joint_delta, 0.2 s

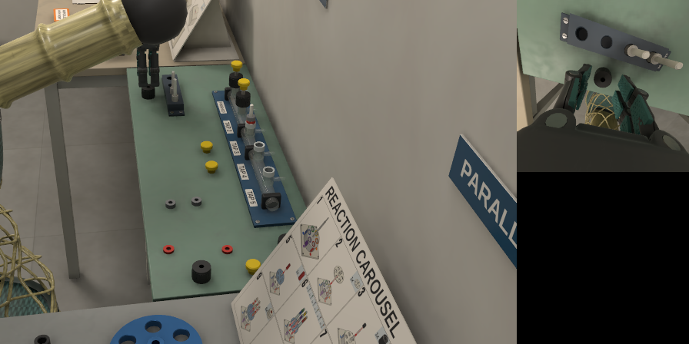R joints 115 -3 78 103 -68 -72 92, 497 305 63, 0 0 -100, 14 -99 0, 48. Torso joints 472. Camera 616 -1268 881, 9 81 -58, 100 -7 7

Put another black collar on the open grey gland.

R496496491501495509502500
